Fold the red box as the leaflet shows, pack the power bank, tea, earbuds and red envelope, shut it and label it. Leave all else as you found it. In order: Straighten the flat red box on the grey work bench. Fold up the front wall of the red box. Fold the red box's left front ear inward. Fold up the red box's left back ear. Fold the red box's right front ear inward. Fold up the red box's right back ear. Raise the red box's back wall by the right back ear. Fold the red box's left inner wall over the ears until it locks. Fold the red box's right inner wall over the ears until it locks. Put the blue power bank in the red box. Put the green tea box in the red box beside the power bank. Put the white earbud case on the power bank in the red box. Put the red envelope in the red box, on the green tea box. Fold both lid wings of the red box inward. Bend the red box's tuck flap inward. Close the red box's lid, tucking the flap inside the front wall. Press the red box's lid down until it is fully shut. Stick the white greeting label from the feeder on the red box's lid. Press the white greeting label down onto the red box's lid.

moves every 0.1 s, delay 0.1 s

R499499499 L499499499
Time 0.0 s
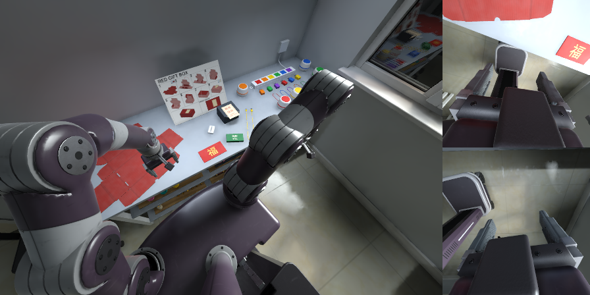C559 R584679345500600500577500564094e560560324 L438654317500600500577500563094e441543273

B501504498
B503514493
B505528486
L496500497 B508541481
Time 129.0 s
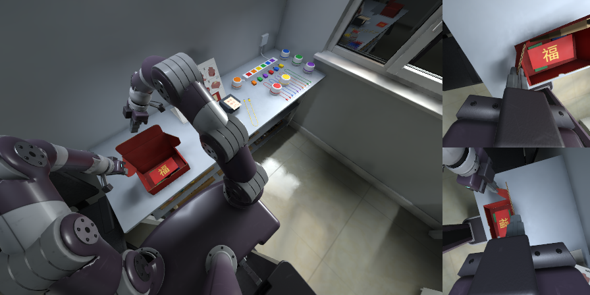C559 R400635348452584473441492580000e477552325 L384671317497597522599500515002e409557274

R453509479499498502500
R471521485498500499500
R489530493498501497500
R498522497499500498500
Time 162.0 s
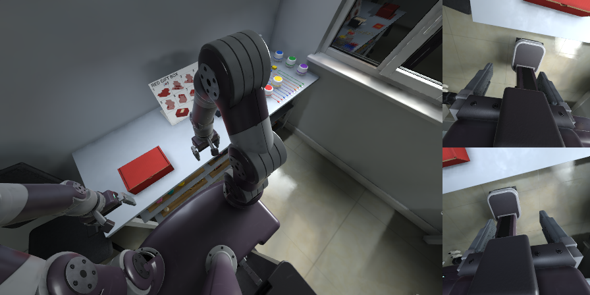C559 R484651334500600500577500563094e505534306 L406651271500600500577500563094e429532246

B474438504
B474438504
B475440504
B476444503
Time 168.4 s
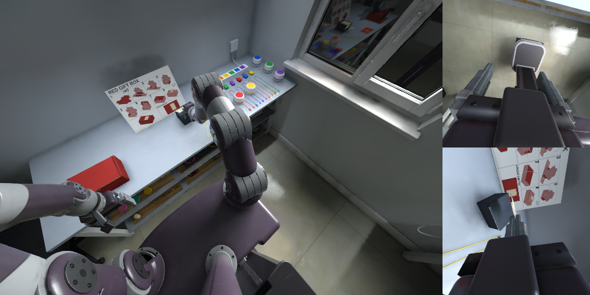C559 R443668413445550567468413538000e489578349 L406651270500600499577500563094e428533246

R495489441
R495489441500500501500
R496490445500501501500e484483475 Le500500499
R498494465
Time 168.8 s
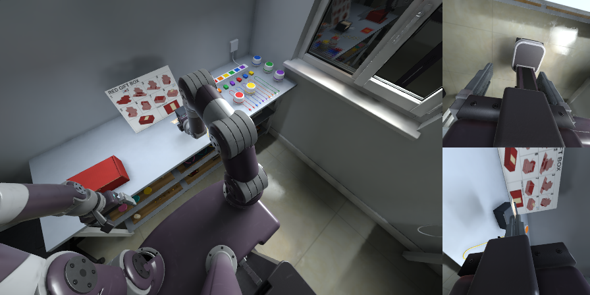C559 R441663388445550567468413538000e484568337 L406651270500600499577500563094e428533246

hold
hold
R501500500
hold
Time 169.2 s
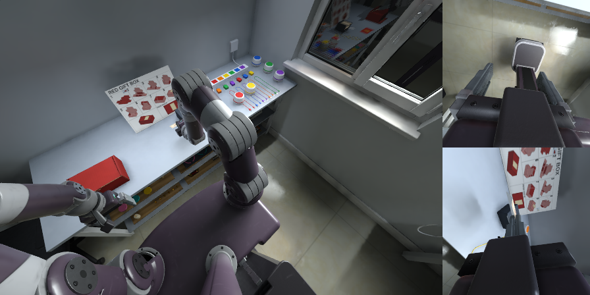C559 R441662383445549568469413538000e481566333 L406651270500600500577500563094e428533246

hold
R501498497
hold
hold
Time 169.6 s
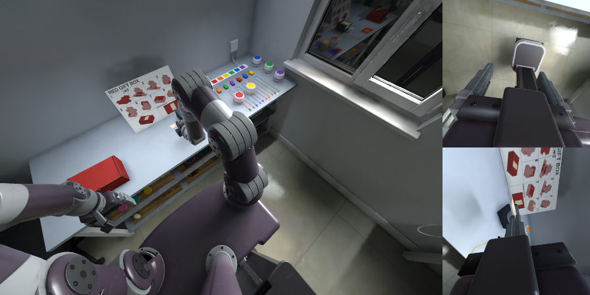C559 R441662383445549568469413538000e481565333 L406651270500600500577500563094e428533246

hold
R501499499 B501502500
B502508500
B505517500
R498499498500500499500 B508527500
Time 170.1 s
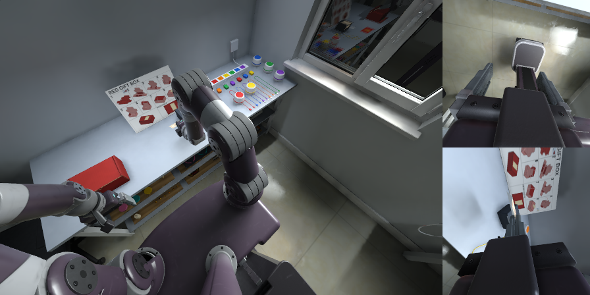C559 R440662382445549567469413538000e480565333 L405651270500600499577500563094e427533246

B510536500
B512543500
B514549500
B515555500
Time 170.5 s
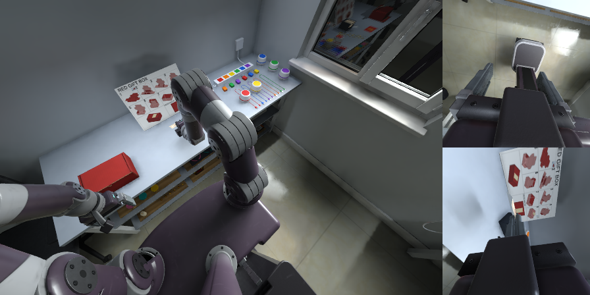C559 R440662382445550567468413538000e480565333 L405651270500600500577500563094e427533246

B517560500
B518563500
B518565500
B518566500
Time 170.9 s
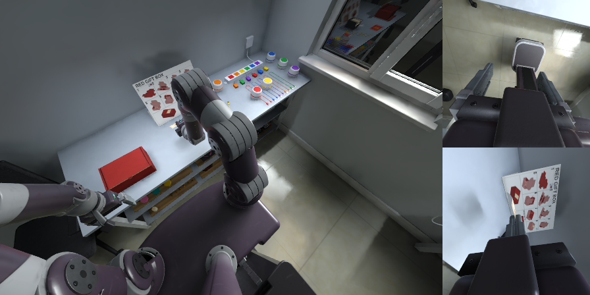C559 R440662383445550567468413538000e481565333 L405651270500600500577500563094e427533246

B519565499
B518563499
B517561500
B516557500
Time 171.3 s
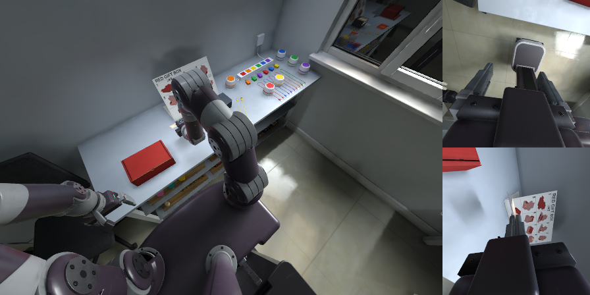C559 R441662383446550567468413538000e481565333 L406651271500600500577500563094e428533246

B515551500
B513544500
B510537500
B508529500
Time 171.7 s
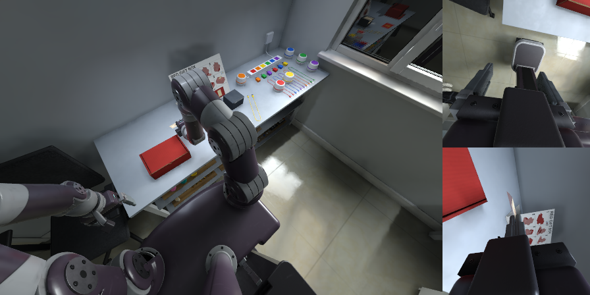C559 R441662383446550567468413538000e483565334 L406651271501600500577500563094e429533247

B506520500
B503511500
hold
hold
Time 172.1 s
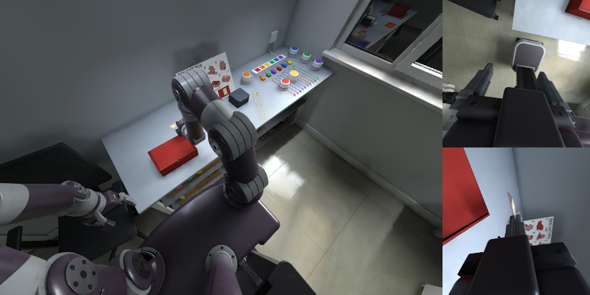C559 R441662383446550567468413538000e483565334 L406651271501600500577500563094e429533247

hold
hold
hold
R489506473500501500500 L499506523504511501460
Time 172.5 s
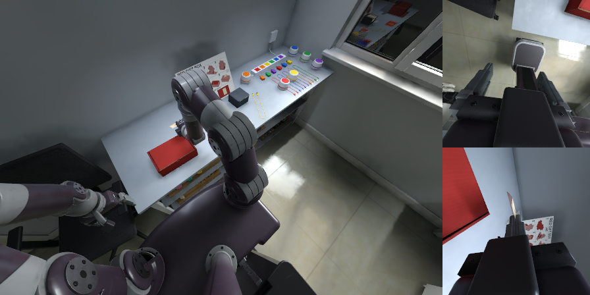C559 R440662383445550567468413538000e481565333 L406651270500600500577500563094e427533246

R481515448500503500500 L500512548508522503460
R480524446500504500500 L501514557510526503460
R484528457 L501513558511526503476
R492519476500501501500 L501513558511526503500
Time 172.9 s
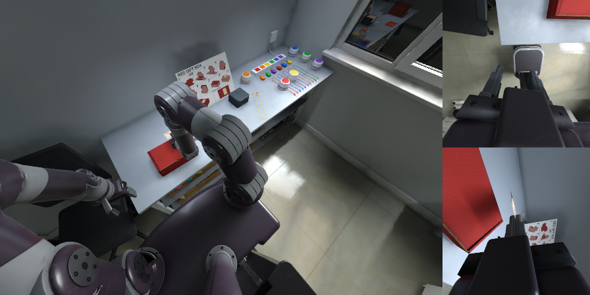C559 R435668367448550569469413540000e469570323 L406656287498600508591498541053e425537256

R498506491 L501513559511526503500
L502512559511526502500
L502512559512526501500
R501499500 L501512559512526499500
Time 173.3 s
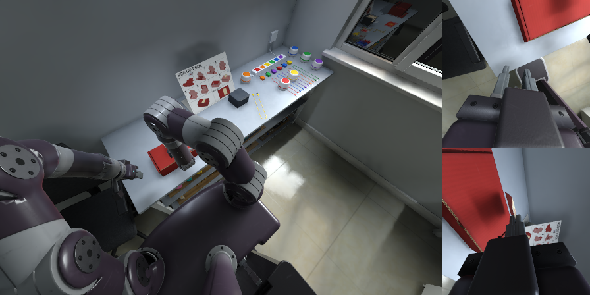C559 R432673360449550570470413540000e464575319 L406662312501597523600498503030e422546268

L500512559511526497500
L500512559511526496500
L501513559512526496500
L501513559512526496500
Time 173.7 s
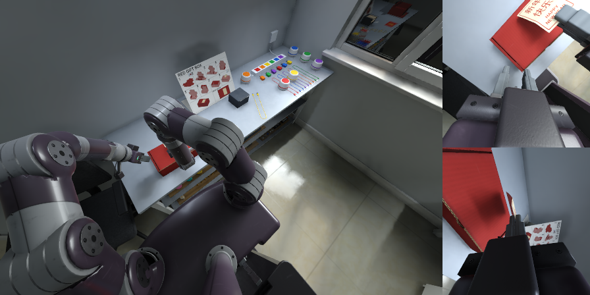C559 R433673360449550570470413540000e464575319 L406668338516593534594497465030e417561280

L500511554511524497500
L500506533507515498500
L501501511
hold
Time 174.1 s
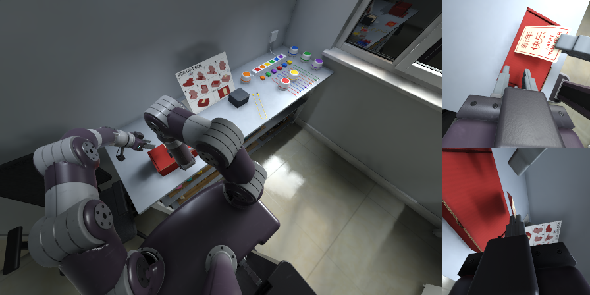C559 R433673360449550570470413540000e464575318 L406674358532587537577498436030e412579289

hold
hold
hold
R500500501 L499500501
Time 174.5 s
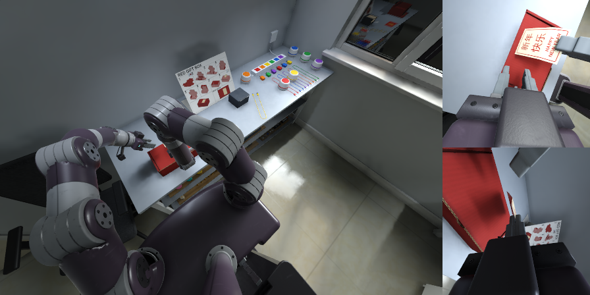C559 R433673360448550570470413540000e464575319 L406673359532587538577499436030e412579290

R500500501
L500499500
hold
hold
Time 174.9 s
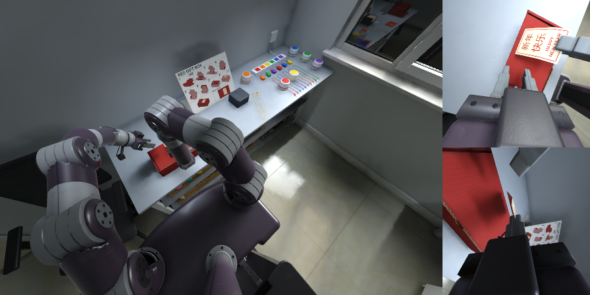C559 R432673361448550570470413540000e464575319 L405674359532587538577499436030e412579290

R505512497
R509524496 L502500500
R507523496 L510505504
R505518495 L519511508
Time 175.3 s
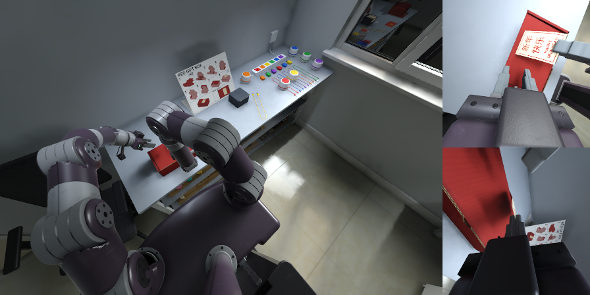C559 R435680360449550570470413540000e463581320 L406674360532587538577499436030e412580290

R505516494 L524513510
R505517493 L524513510
R505518493 L524513511
R504517494 L523513510501500500500
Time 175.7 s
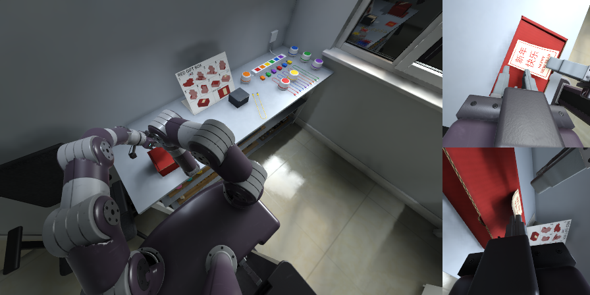C559 R436688357448550570470413540000e460589320 L416680364532587538577499436030e416584294

R503513495 L523513510
R502509497 L522514510
R502504498 L518516509
L513520507
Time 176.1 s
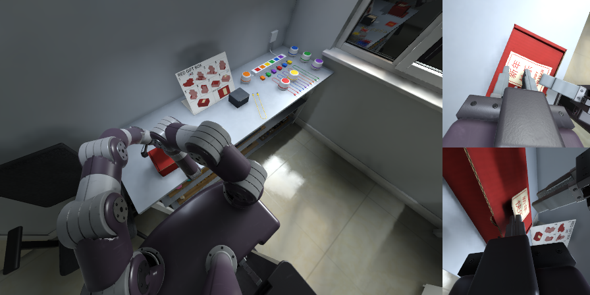C559 R437693356448550570470413540000e459596320 L425687369532587538577500436030e422590298

L507518503
L503514500
L500508499
hold
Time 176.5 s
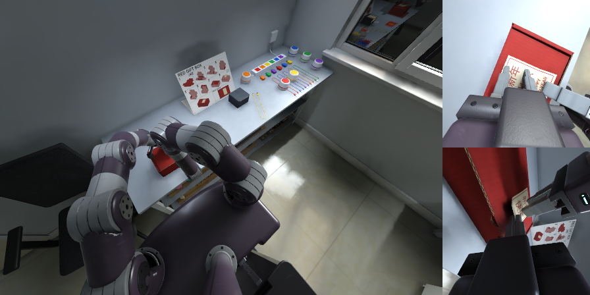C559 R437693356449550570470413540000e459596320 L428694371532586539577500436029e424597300

R500499499
hold
R500499499500500500516
R500498499
R500496499
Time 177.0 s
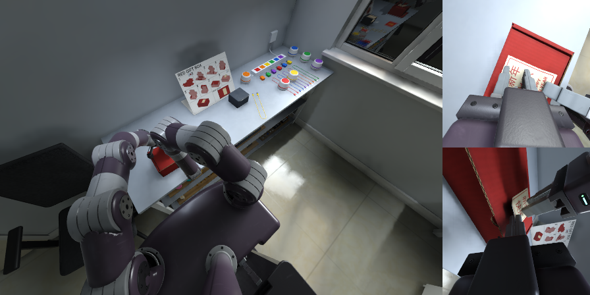C559 R437693357449550570470413540002e459596321 L427694372532586539577500436029e423597300

R501497498499500500500
R502497497
R505497492
R510498486
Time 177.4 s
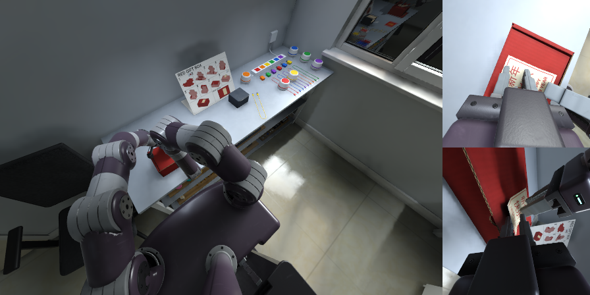C559 R437692356448550570470413540016e459595321 L427694372532586539577500436029e423597300

R512498483
R512498482
R514495481
R514493481
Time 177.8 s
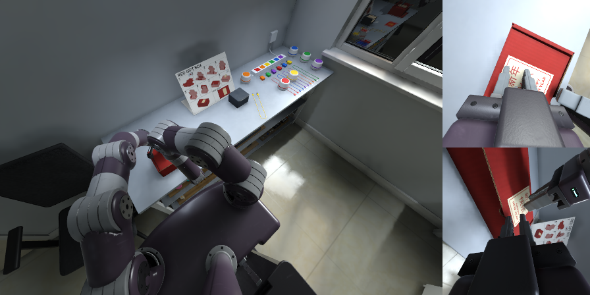C559 R442691349449550570470413540016e458595316 L427694372532586539577500436029e423597300

R509495487
hold
hold
hold
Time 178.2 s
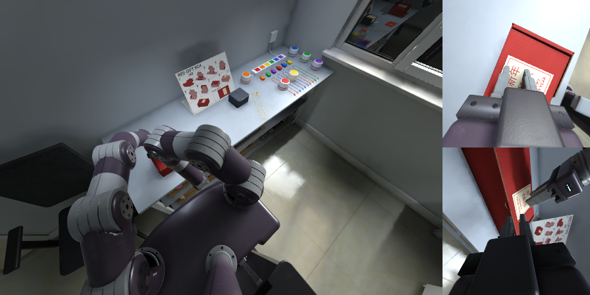C559 R446689344448550570470413540016e457595311 L427694372532586539577500436029e423597301

R518481501494500496524 L501498498
R536463503488500491540 L503493497499500500535
R545460510487500490540 L516490494
R547464518488500491538 L527492490
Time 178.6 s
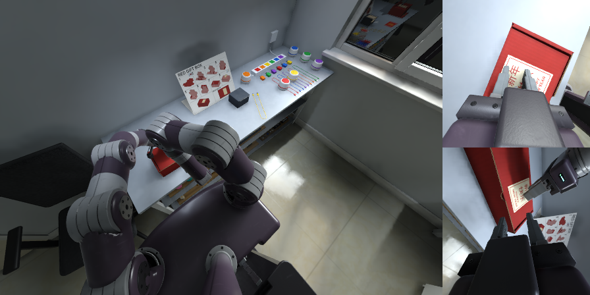C559 R454682345452559565465419547056e464582316 L428693371532586538577500436044e424596300

R548467523489500492500 L520498492
R545471523490500492500 L507503497
R528482514494500495500 L500508499
R509493504498501498500 L499510499
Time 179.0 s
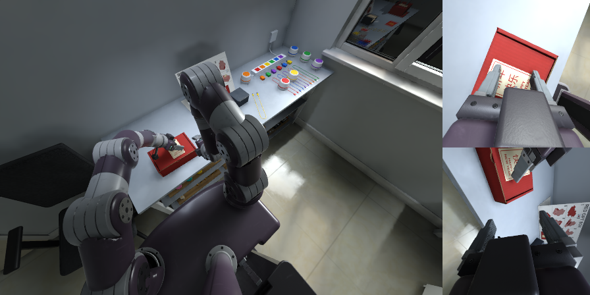C559 R472668354460575553455434560094e491556329 L435692369532587538577500436064e427592299

R500498500 L499507499
L499503498
L499498498
L497492497
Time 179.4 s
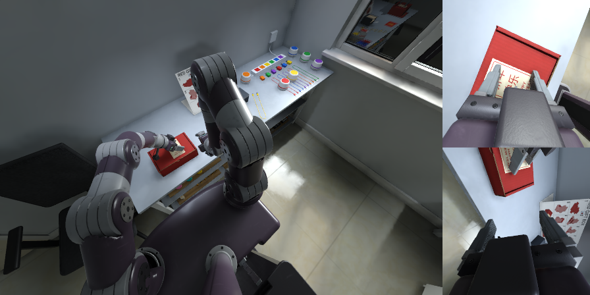C559 R475666355462576552455436562094e495553330 L435694370532586539577500436063e428595300

L485490488
L474493479
L481498483
L493503493
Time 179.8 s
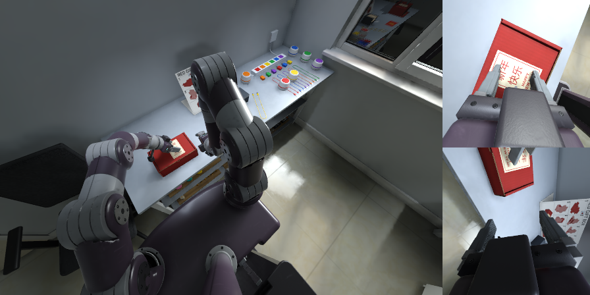C559 R475666355462577552455436562094e495553328 L429691364532587539577500436064e424590296

L499508499
L501511500
L501507499
hold
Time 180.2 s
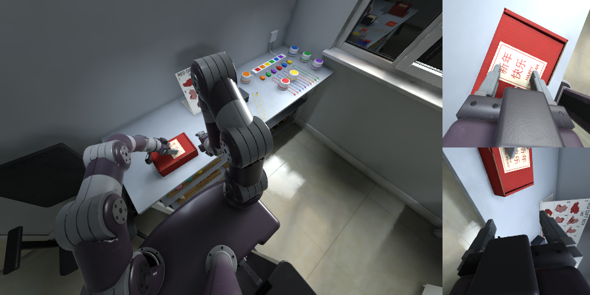C559 R475666355462576552455436562094e495553329 L427694364532586539577500436064e423593297

L500498497
L500493497
L500492498
L501495498
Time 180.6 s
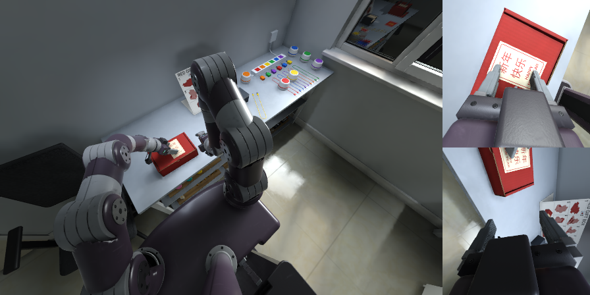C559 R475667355462577552455436562094e495553329 L427693363532587539577500436064e423591296

hold
hold
hold
hold
R500499498 L500499498
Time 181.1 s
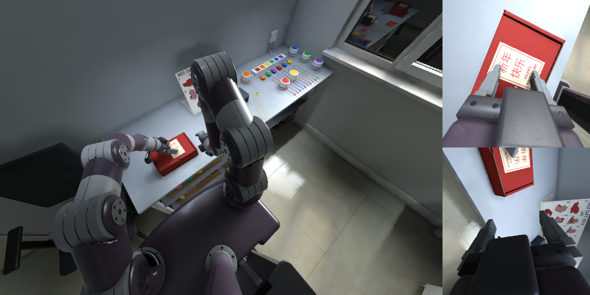C559 R475666355462576552455436562094e495553329 L427692363532587538577500436064e423591296

hold
R501499498
hold
hold
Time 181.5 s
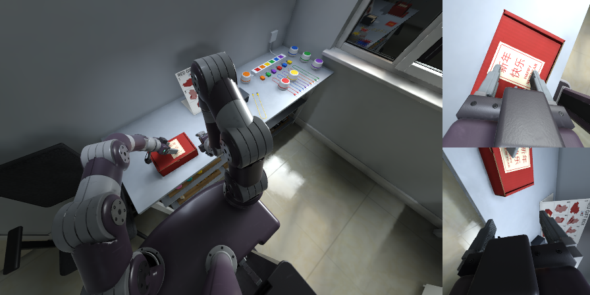C559 R475666355462576552455436562094e495553329 L427692363532587538577500436064e423590296

hold
L498479496500500500530
L495461492
R500498498 L487460482
L480467473
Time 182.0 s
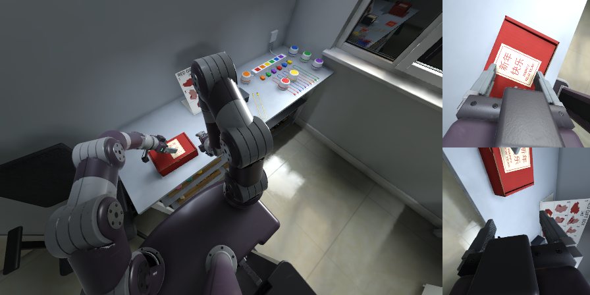C559 R475666355462577552455436562094e496553328 L426684361532587538577500436093e423583293

L475471468
L473472466
L472472465
L475475467
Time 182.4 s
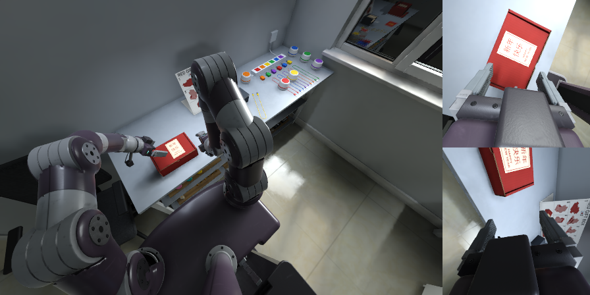C559 R475666355462576552455436562094e496553329 L416671349532586539577500436094e418570284

L485484479
L495494492
hold
L501500500500500500500
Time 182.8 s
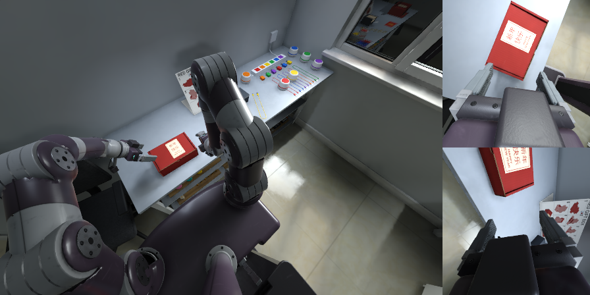C559 R475666355462576552455436562094e496553329 L409664341532586539577500436094e415564277

L501499499
hold
hold
hold
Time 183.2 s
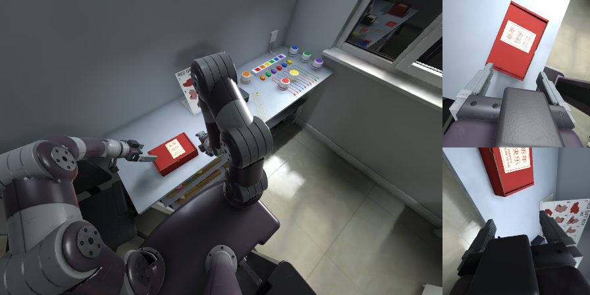C559 R475666355462576552455436562094e496553329 L410664340532586539577500436094e415564277

hold
hold
L500499499
hold
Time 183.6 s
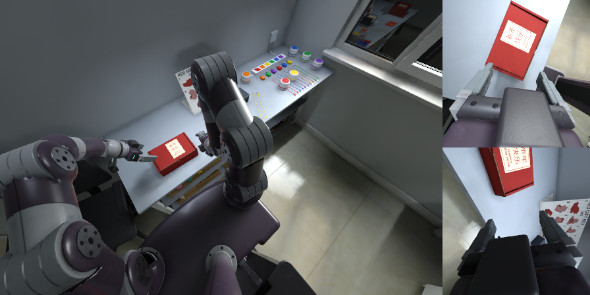C559 R475666355462576552455436562094e496553329 L410664340532587539577500436094e415564277

hold
hold
hold
hold
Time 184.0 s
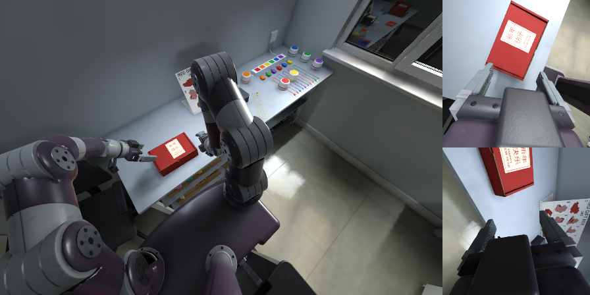C559 R475666355462576552455436562094e496553329 L409664340532586539577500436094e415564277

done
